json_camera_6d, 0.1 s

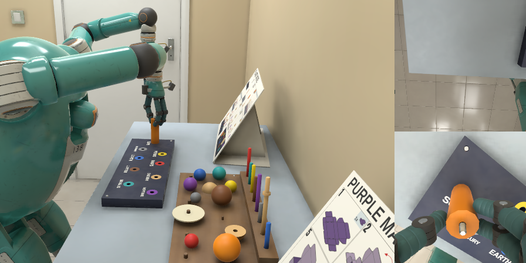R -152 -39 1359, -2 95 32, 63 26 -73, 24, tips 0 -21 145, 12 20 146, -12 20 146. L -193 -211 1516, -3 95 32, -1 32 -95, 126, tips 0 75 145, 12 -74 147, -12 -74 147. Base. Camera 508, 3 -95 -32
{"right": {"position": [-0.152, -0.039, 1.359], "rotation": [0.778, -0.183, 0.602, 0.628, 0.260, -0.733], "gripper": 0.024, "thumb": [0.000, -0.021, 0.145], "index": [0.012, 0.020, 0.146], "middle": [-0.012, 0.020, 0.146]}, "left": {"position": [-0.193, -0.211, 1.516], "rotation": [1.000, 0.026, 0.001, -0.008, 0.320, -0.947], "gripper": 0.126, "thumb": [0.000, 0.075, 0.145], "index": [0.012, -0.074, 0.147], "middle": [-0.012, -0.074, 0.147]}, "base": [0.000, 0.000, 0.000]}

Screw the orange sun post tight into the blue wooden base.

{"right": {"position": [-0.153, -0.038, 1.359], "rotation": [0.383, -0.281, 0.880, 0.923, 0.147, -0.355], "gripper": 0.025, "thumb": [0.000, -0.021, 0.145], "index": [0.012, 0.021, 0.146], "middle": [-0.012, 0.021, 0.146]}, "left": {"position": [-0.193, -0.211, 1.516], "rotation": [1.000, 0.027, 0.001, -0.008, 0.320, -0.947], "gripper": 0.126, "thumb": [0.000, 0.075, 0.145], "index": [0.012, -0.074, 0.147], "middle": [-0.012, -0.074, 0.147]}, "base": [0.000, 0.000, 0.000]}
